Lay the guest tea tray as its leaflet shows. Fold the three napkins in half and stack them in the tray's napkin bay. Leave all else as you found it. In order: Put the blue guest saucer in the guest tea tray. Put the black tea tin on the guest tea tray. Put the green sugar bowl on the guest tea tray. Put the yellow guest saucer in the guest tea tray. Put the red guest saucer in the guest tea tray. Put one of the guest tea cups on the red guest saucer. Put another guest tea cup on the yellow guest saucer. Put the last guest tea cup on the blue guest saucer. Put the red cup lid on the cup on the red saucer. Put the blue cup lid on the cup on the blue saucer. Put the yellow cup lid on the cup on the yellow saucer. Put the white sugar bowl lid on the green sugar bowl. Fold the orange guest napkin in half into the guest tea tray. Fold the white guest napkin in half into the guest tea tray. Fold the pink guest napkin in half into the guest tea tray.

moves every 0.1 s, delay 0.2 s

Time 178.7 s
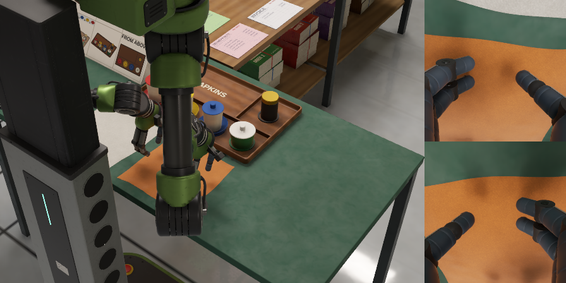C543 R491837579500600500439500421044t500469645i512530647m488530647e483767480 L453837608500600500562500579044t500531646i512470647m488470647e356776602

R500520500499500501500 L501520500499500501500
R500519500 L500519500
R499514500 L500513500
hold
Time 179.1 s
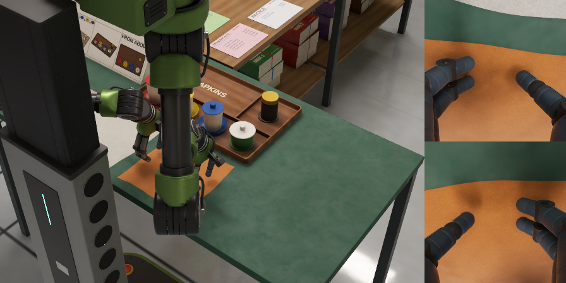C543 R491844579499600499439499421044t500469645i512530647m488530647e481769481 L453844609499600499562502579044t500531646i512470647m488470647e358777601

hold
hold
hold
R500501500 L499502500
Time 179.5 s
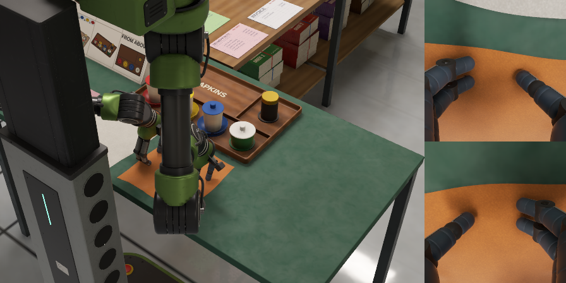C543 R491847579499600499439498421044t500469645i512530647m488530647e481769482 L453847609499600499562502579044t500531646i512470647m488470647e358777601

hold
R500502500 Lt500501500
hold
L500502500
Rt500499501 Lt500501500
L500503500
hold
L500502500
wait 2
Rt500503500i500497500m500498500 Lt500498500i500502500m500503500
Rt500509498i500493499m500493499 Lt500491498i500507498m500508498
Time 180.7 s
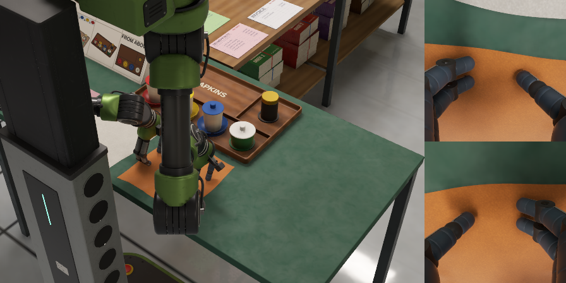C543 R491847579499600499439499421044t500469646i512530647m488530647e481769482 L453847609499600499562501579044t500531645i512470647m488470647e358777601

Rt500515496i500489498m500489498 Lt500485496i500512497m500512497
Ri500490498m500490498 Lt500484496i500512497m500512497
Rt500514496i500487497m500490497 Lt500484495i500512497m500512497
Rt500505499i500491498m500494499 L500501500t500493499i500507499m500507499
R500502501t500501501i500496500m500498500 L500501500t500512505i500491503m500491503
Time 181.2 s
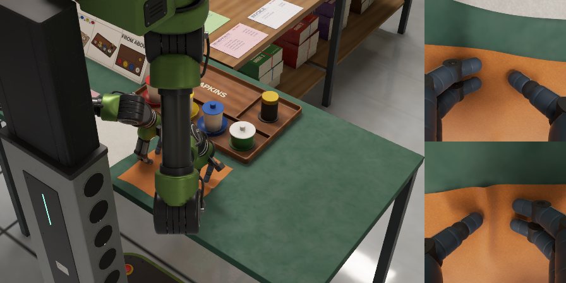C543 R491847579499600499439498421025t500481643i512525646m488521645e481769482 L453847609499600499562502579023t500520642i512480644m488480645e358777601

Rt500487505i500509503m500509503 L500502500t500515505
R500499500t500487504m500510503 L500500500m500488503
Rt500488503i500512503m500511503 L499501500t500512503i500492502m500490502
R500501499t500489502i500510502m500509502 Lt500511503i500493502m500491502
